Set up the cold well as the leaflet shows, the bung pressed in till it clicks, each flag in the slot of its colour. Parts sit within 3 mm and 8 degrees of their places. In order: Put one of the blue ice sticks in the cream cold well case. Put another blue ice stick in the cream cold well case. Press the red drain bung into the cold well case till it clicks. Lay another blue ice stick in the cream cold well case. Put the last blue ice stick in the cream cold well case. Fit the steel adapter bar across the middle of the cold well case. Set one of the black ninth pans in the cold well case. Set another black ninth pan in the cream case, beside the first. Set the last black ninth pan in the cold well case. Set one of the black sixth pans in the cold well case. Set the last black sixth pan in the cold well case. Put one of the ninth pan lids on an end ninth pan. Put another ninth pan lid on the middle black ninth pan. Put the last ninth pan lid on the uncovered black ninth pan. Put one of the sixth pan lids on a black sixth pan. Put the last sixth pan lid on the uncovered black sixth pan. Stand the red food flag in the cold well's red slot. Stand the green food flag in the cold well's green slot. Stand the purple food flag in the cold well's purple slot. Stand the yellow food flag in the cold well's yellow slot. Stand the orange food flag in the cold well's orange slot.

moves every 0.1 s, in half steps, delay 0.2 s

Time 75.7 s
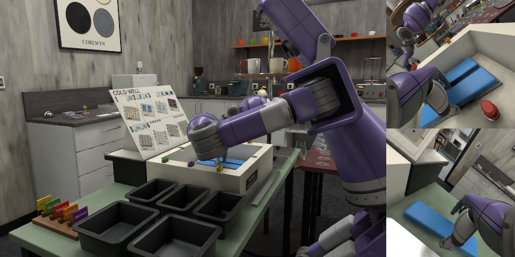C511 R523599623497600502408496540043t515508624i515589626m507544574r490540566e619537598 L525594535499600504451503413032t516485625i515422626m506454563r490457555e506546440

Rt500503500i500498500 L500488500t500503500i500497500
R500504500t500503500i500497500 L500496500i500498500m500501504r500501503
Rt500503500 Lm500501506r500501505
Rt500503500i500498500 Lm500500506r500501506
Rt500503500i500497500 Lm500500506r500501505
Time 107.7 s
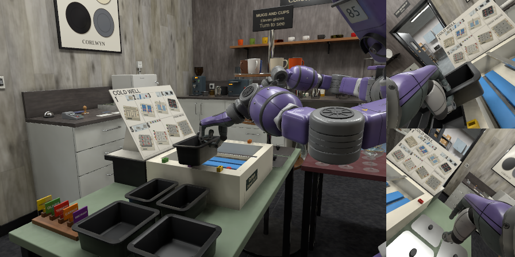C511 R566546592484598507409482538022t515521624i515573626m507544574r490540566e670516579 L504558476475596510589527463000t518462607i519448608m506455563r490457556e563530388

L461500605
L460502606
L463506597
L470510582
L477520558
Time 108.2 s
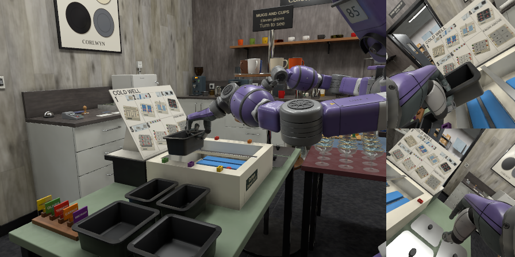C511 R566546592484598507409483538022t515521624i515573626m507544574r490540566e669516579 L494559501475596510589527463000t518462607i519448608m506455563r490457556e560529419

L485528537
L491526518
hold
hold
L498502499
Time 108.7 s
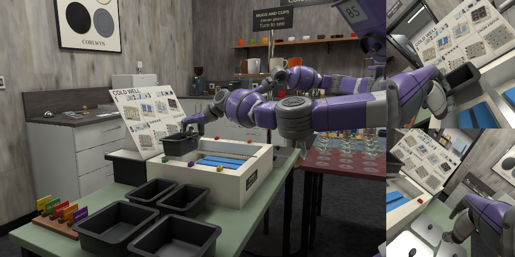C511 R566546592484598507409483538022t515521624i515573626m507544574r490540566e669516579 L491564511474596510589528463000t518462607i519448608m506455563r490457556e563530431

L498516499502502501500e499504495
L498530499503502502500e498510492
L497546498504500505500
L497556498504500505500
L498552499
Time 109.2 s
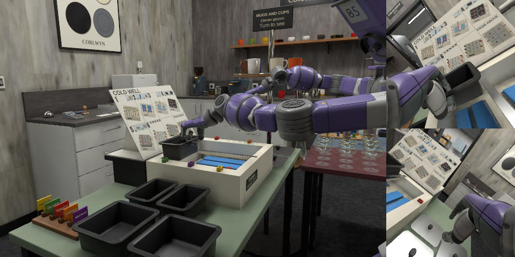C511 R566546592484598507409483538022t515521624i515573626m507544574r490540566e669516579 L490572511472595513588530463000t518462607i519448608m506455563r490457556e563533430

L498542499502500504500
L500530500
L500522500
L499512502
L500510500
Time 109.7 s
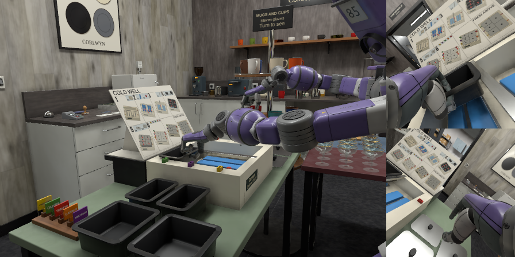C511 R566546592484598507409483538022t515521624i515573626m507544574r490540566e669516579 L490581511471595514587533463000t518462607i519448608m506455563r490457556e565539430

hold
hold
L501502498
L503502499
Li505521482r500499500
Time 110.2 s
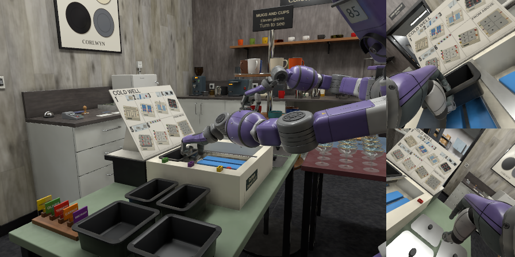C511 R566546592484598507409483538022t515521624i515573626m507544574r490540566e669516579 L490582511471595514587533463000t518462606i519448608m506455563r490457556e565539430

L503502499
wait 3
Lt502488493i503512492
L500502500500500500500t500500501i500501500
Lt500501500i500499500
Lt500502500i500498500
Lt500503500i500498500
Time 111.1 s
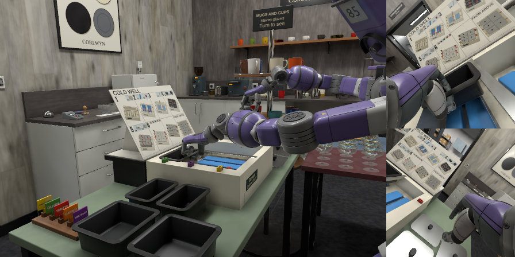C511 R566546592484598507409483538022t515521624i515573626m507544574r490540566e669516579 L490582511471595514587532463000t517462607i519447609m506455563r490457556e565539430

Lt500503500i500498500
Lt500508500i499490499m500501504r500502504
Lt499512500i498486499m500501506r500503506
Lt499515501i498483500m500500506r500503507
Lt498513502i498486500m500500506r500501505
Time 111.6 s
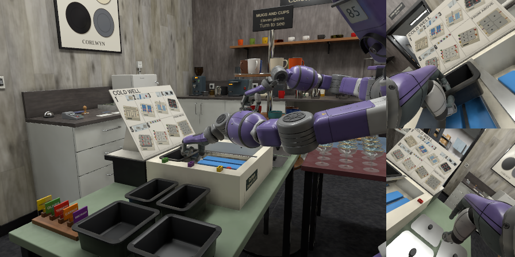C511 R566546592484598507409483538022t515521624i515573626m507544574r490540566e669516579 L490582511471595514587532463010t517471607i518437608m506456566r490459559e565540430

Lt499507500m500500505r500500504
Lt499503499m500501504
Lt500501499m500500502
Lm500500502
hold
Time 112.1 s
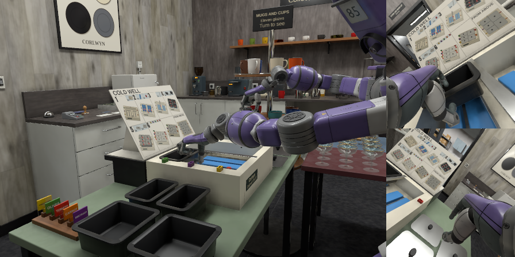C511 R566546592484598507409483538022t515521624i515573626m507544574r490540566e669516579 L490582511471595514587532463029t516484607i516423608m506457574r490460566e565539430

hold
L503490499
L509472496
L510454494
L512442496
L508442495e490466482
L504452493e490472489
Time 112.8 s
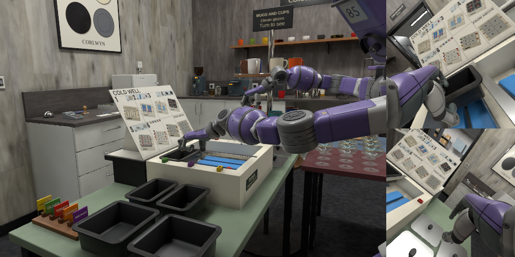C511 R566546592484598507409483538022t515521624i515573626m507544574r490540566e669516579 L492575510470595514587533463029t516484607i516423608m506456575r490460566e563537427

L501472482e493486480
L502492469
R500500500 L504502446499500497500
L504506423
L506506408
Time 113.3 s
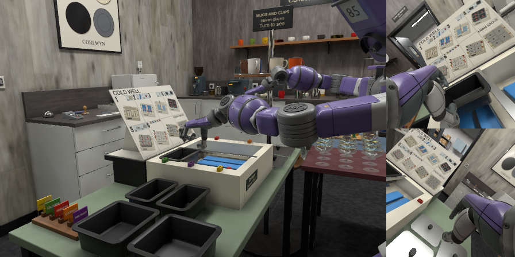C511 R566546592484598507409483538022t515521624i515573626m507544574r490540566e670516579 L494567503471595514587532463029t516484607i516423608m506456575r490460566e561533418

L508506397498500499500
L508504393e508498397
L506504392498500496500e513492401
L507510395e520496405
L508516397e526502413
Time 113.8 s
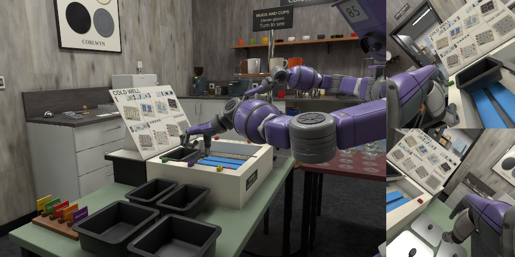C511 R566546592484598507409483538022t515521624i515573626m507544574r490540566e670516579 L496568475472595512588531463029t516484607i516423608m506456575r490460566e563535392

L508526397499500497500e532502415
L506536401499500497500e536500421
L506548408
L505552421498500499500
L504554442
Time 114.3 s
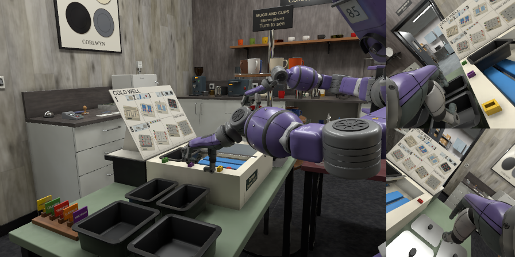C511 R566546592484598507409483538022t515521624i515573626m507544574r490540566e669516579 L498575451473596512588529463029t516484607i516423608m506456575r490460566e572536369

L501548470
L500534488
L500514500
hold
hold
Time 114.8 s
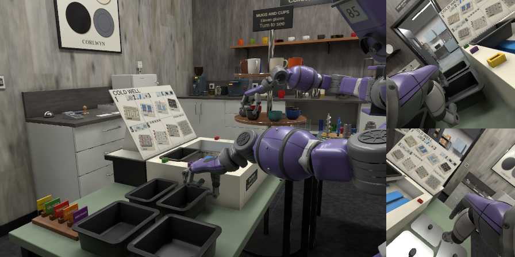C511 R566546592484598507409483538022t515521624i515573626m507544574r490540566e669516579 L498586441474596511588529463029t516484607i516423608m506456575r490460566e576539365

L500500500
L497508501t501495500i501505500
L495522501
L492534505i501505500
L491538504500498500500t500497500i500505500
L492532502i500505500
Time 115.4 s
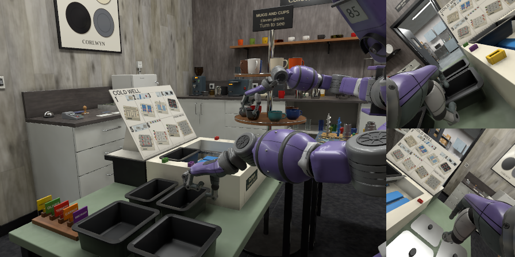C511 R566546592484598507409483538022t515521624i515573626m507544574r490540566e669516579 L498589441474596511588529463023t516480607i517427608m506456575r490460566e575541366

L493524503i500505500
L497514501t501497500i501505500
L500506500t501496500i501505500
L500502500i501505500
Lt500496499i500505500
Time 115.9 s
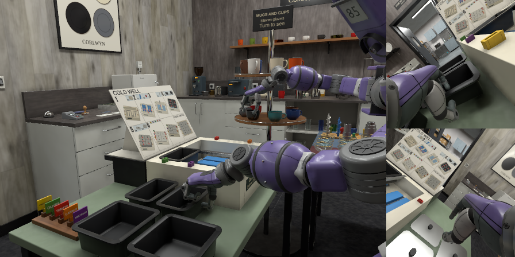C511 R566546592484598507409483538022t515521624i515573626m507544574r490540566e669516579 L496596442473596511589529464014t517475607i518436608m506456574r490460566e575543368

Lt500496499i500505500
Lt500496500i500505500
Lt501497500i501505500
Lt501496500i501505500
Lt500496500i501505500
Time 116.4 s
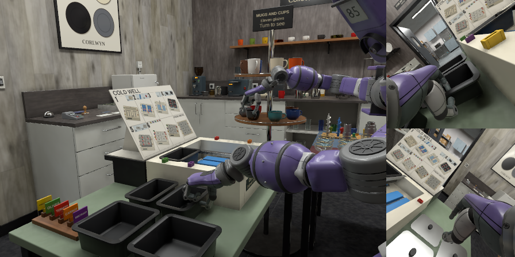C511 R566546592484598507409483538022t515521624i515573626m507544574r490540566e669516579 L496596442474596511589529464004t517469607i518443608m506456574r490460566e575543368

Lt500496500i501505500
Lt500496500i500500499
Lt500496500
Lt500496500
Lt500496500
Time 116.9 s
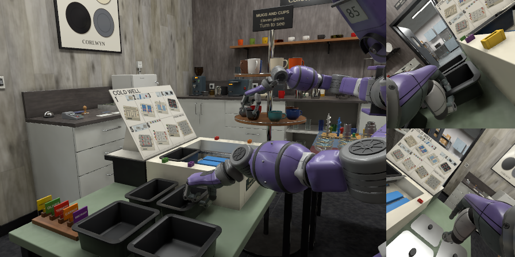C511 R566546592484598507409483538022t515521624i515573626m507544574r490540566e669516579 L496596442474596511589529464000t518464607i519446608m506456574r490460566e575543368

Lt501495496i501505497m500500499
Lt502487491i503514492m500500497r500500498
Lt503480484i504520485r500500497
Lt504478484i505520485m500500497r500500497
L500498500t504477483i505521484m500500497r500500497
L500486500m500500497r500500497
L500472500m500500497r500500497e496480495
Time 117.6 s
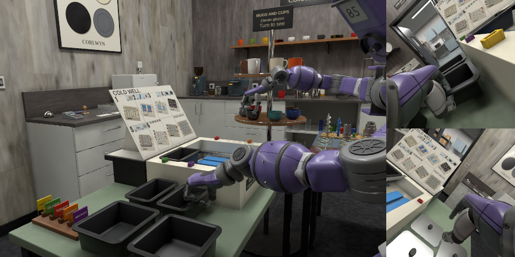C511 R566546592484598507409483538022t515521624i515573626m507544574r490540566e669516579 L496596442474596511589528463000t518461606i519447608m507456571r490460563e575543368

L499448502i505521483m500500497r500500497
L500428500
L501408505m500500497r500499498
L503396514
L508394526
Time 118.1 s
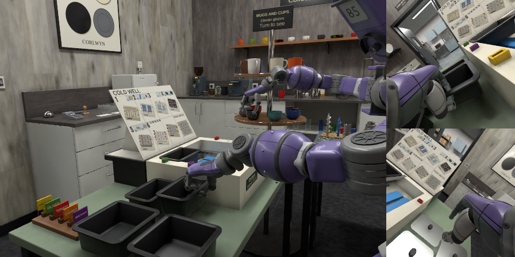C511 R566546592484598507409483538022t515521624i515573626m507544574r490540566e669516579 L496581442474596511589529464000t518461607i519447608m507456566r490459558e574537366

L515404541m500499498r500499499e479462520
L521432562
L526456578
L529478592r499499499
L533490601
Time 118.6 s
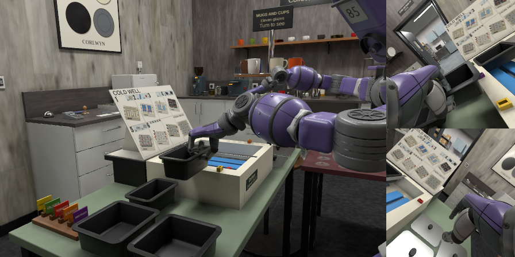C511 R566546592484598507409483538022t515521624i515573626m507544574r490540566e669516579 L501560455474596511589528463000t518461607i519448608m507455563r490458556e568529374

L535498602e473498577
L536498603500502500500
L534498599
L531502596
L527508579
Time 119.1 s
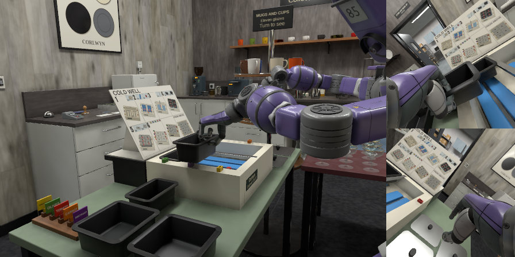C511 R566546592484598507409483538022t515521624i515573626m507544574r490540566e669516579 L508558480474596511589528463000t518461607i519448608m507455563r489457556e561530395

L522516560
L512524538e500508531
L507528520
L502516508
hold
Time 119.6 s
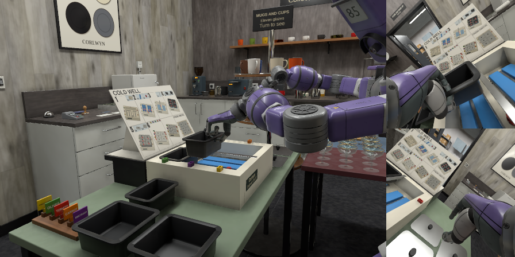C511 R566546592484598507409483538022t515521624i515573626m507544574r490540566e669516579 L514563497474596511589528463000t518461607i519448608m507455563r489457556e560532408

hold
L501502498
L501514498502500501500
L500530500
L500546500
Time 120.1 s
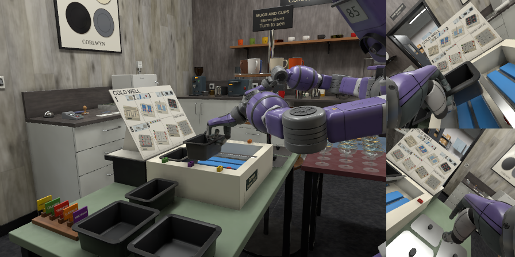C511 R566546592484598507409483538022t515521624i515573626m507544574r490540566e669516579 L514565498474596511588528463000t518461607i519448608m507455563r489457556e560534408

L500556500
L500550500501500503500
L500540500e505516499
L502528501e503508499
L502522501
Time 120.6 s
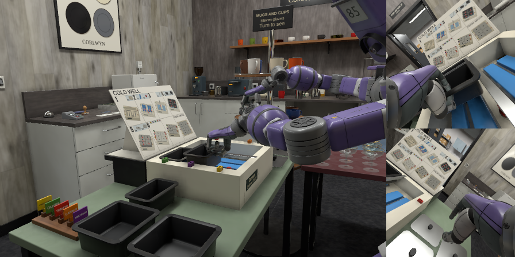C511 R566546592484598507409483538022t515521624i515573626m507544574r490540566e669516579 L514577498473596511588529463000t518461607i519448608m507455563r489457556e562540408

L500516500
L498508499
L500504500
hold
hold
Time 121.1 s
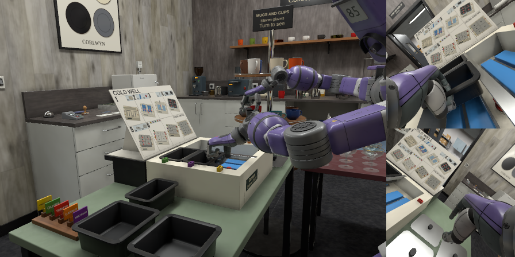C511 R566546592484598507409483538022t515521624i515573626m507544574r490540566e669516579 L514582498473596511588530463000t518461607i519447608m507455563r489457556e563542408

Lt502487492i503512492
Lt500501500i500501500
Li500499500
Lt500502500i500498500
Lt500502500i500498500
Lt500503500i500497500
Lt500508500i499491499m500501504r500502504
Lt500512500i498487499m500501506r500501505
Lt499515500i498484500m500500506r501501505
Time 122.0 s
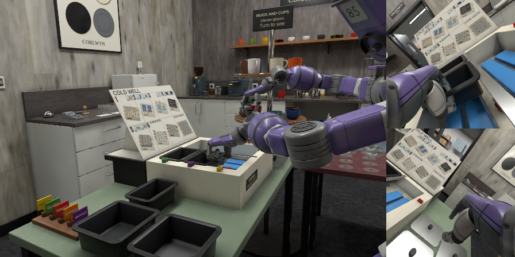C511 R566546592484598507409483538022t515521624i515573626m507544574r490540566e669516579 L514582498473595512588530463003t517466607i519442608m507455564r489458557e563542408

Lt498513501i498485500m500500506r501501505
Lt498508500m500501505r500501505
Lr500501504
Lt500501499m499500502
hold
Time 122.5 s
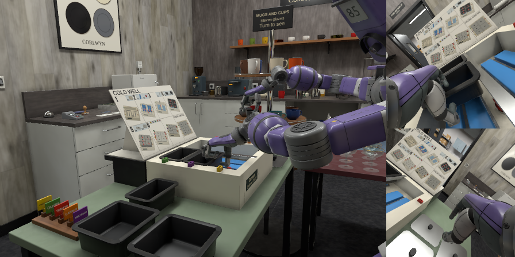C511 R566546592484598507409483538022t515521624i515573626m507544574r490540566e669516579 L514582498473596512588530463029t515483607i516422608m507457573r490460565e563542408

Lm500500501
hold
L503490499
L508472495
L510454494
L510442494
L499444490e492468490
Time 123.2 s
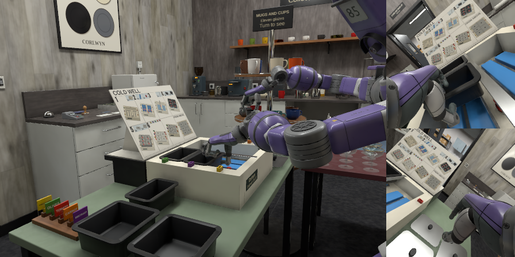C511 R566546592484598507409483538022t515521624i515573626m507544574r490540566e669516579 L515578497473595512588530463029t516483607i516422608m506457574r490460566e562540407

L478456478e493470480
L456472460e496478467
L435488440e501486456
L424498432
L420504427501500498500
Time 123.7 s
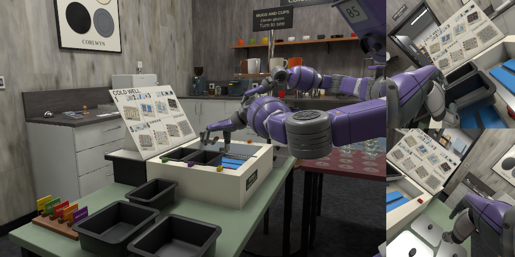C511 R566546592484598507409483538022t515521624i515573626m507544574r490540566e669516579 L510567491473596511588530463029t516483607i516422608m506457574r490460566e561534400

L420512427
L423518431500500500500
L424530432e503500479
L432548438
L435558440
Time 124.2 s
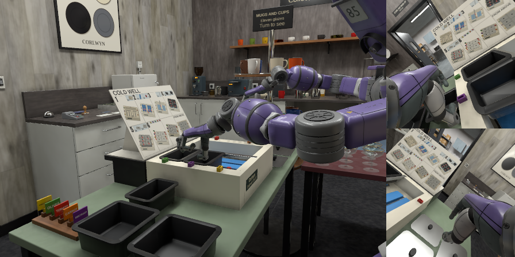C511 R566546592484598507409483538022t515521624i515573626m507544574r490540566e669516579 L489570471474596511588529463029t516483607i516422608m506457574r490460566e562533391

L441564446
L455554459500500500500
L467542469
L481522482
L492510493
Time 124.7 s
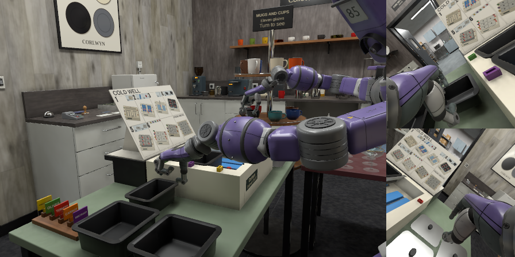C511 R566546592484598507409483538022t515521624i515573626m507544574r490540566e669516579 L473585457474596511588528463029t516483607i516422608m506457574r490460566e563538393

hold
L500500500
hold
L497508501t501495500i501505500
L495524501
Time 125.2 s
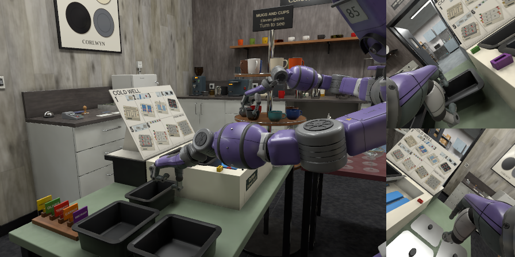C511 R566546592484598507409483538022t515521624i515573626m507544574r490540566e669516579 L472586456474596511588528463029t516484607i516422608m506457574r490460566e563538393

L493534503i501505500
L491538504t500497500i500505500
L492532505i500505500
L495526501i500505500
L497514501t501498500i501505500
